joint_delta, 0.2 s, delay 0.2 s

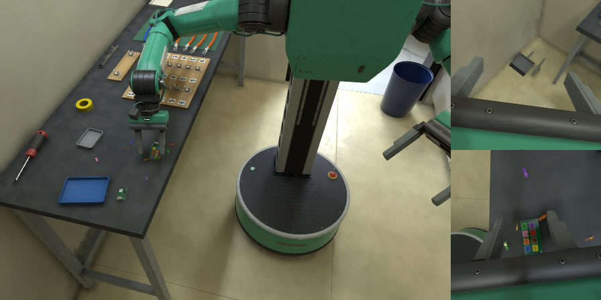R joints -49 51 45 127 -117 71 2, 359 -540 896, 43 3 -90, 8 -100 0, 56. L joints 58 30 -33 114 -110 77 -5, 610 58 1192, 44 -72 -53, -88 -45 -12, 110. Torso joints 661. Camera 1005 -245 1679, -65 -7 -76, -10 99 0

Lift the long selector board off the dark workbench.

R509375546529486563412500 L499500499498499499499500 T501
